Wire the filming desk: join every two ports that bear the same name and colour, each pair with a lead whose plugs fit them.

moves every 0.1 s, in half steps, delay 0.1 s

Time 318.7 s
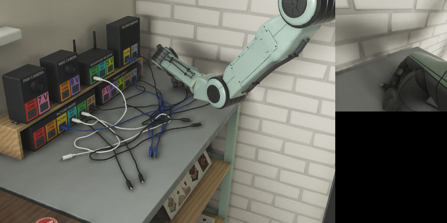C527 R525678651489585552598500521002t523540628i524571631m508552589r487548580e551632540

Rt500502500i501495500
Rt499499500i500499499
Rt500501499i501498498r500500499
Rt500503498i501497497m500500497r500500496
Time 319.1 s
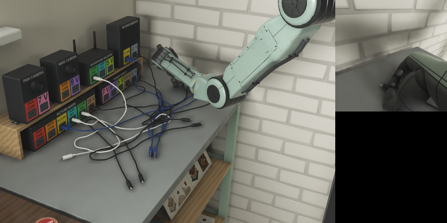C527 R525678651489585552598500521001t523540628i525568631m508552589r487548579e551632540

R500500500m500500496
R500494500t500504499i500497499
R498484501m500500496r500500497
R500478500t500502500i500499500m500500496r500500497
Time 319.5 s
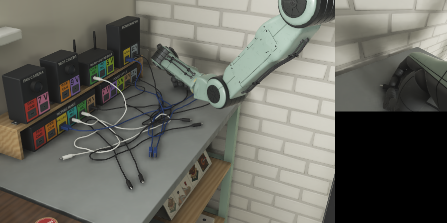C527 R525677651489585552598500521000t522541628i525567630m508552585r487548576e551632540

R500480500t500501500i500499500m500500496r500501497
Rm500501498
Rt500502500i500498500
hold
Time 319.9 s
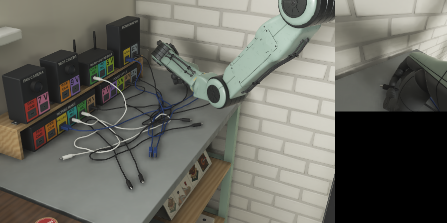C527 R525674651489585552598500521000t522541628i525567631m508553581r487549572e551632540

R499498498
hold
Rt501503499i501497499m500500501r500500501
hold
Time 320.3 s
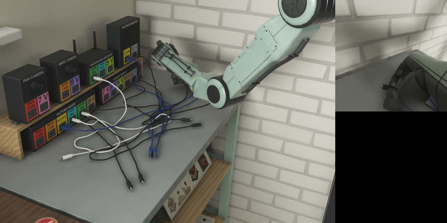C527 R525674651489585552598500521000t522541629i524567631m508553581r487549572e551632540

R502488499t501505498i501495498r500501500
R503468497i501495497m500500497r500501497
R501444489500496500500t501506497i501494497
R495426478500488500500m500500496r500501497
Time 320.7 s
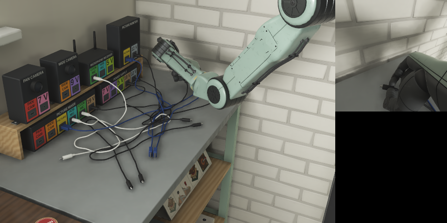C527 R525669650488585552598500522000t522542629i525566631m508553580r487550571e551632540

R483426468500480500500m500501497r500501497
R470436460499472498500t501508497i501493497
R458452455499466498500t501509496i501492496m500501498
R451468453500464500500t501510495i501491495
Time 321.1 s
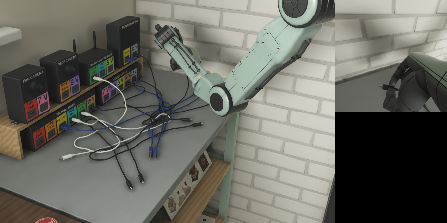C527 R520654642480585549592500539000t523542629i525566631m508554577r487551568e553636535

R442484454501462502500t502511495i502490494
R439496455500462500500t502512494i502489494
R435506458500464500500
R430514462500464500500t501510495i501490494
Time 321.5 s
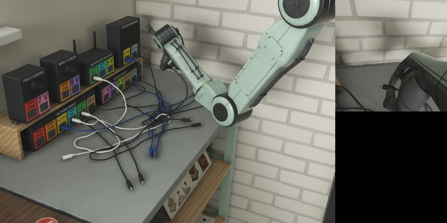C527 R506651632467585541578499563000t523542629i525566631m508554576r487551568e554640527

R428526467500464500500t501509496i501491495
R425534472501466502500t502510495i502490495
R425546477499470503500t502511495i502489494
R423554485499474503500t502512494
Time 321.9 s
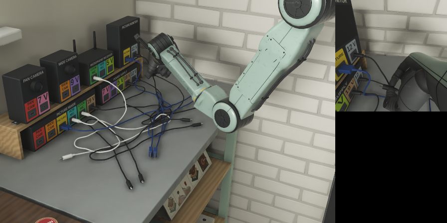C527 R490657625458585532559499581000t523542629i525566631m508554576r487551568e555642522

R429558496500480500500t501512494i503488493
R438556504
R454546507501496502500
R469534508
